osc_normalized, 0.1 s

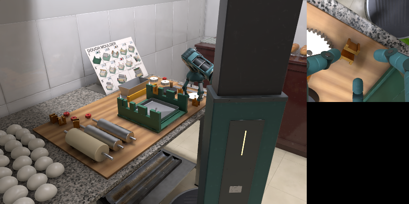R 334 73 78, 2 -1 -100, -76 65 -2, 58, tips 0 -39 153, 32 18 153, -32 18 153. Base. Camera -877 320 644, 90 -2 -44, -3 -100 -1

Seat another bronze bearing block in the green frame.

[0.000, 0.000, 0.000, 0.000, 0.000, 0.000, 0.30, 0.000, 0.000, 0.000, -0.007, -0.004, 0.004, 0.008, -0.004, 0.004, 0.000, 0.000, 0.000]
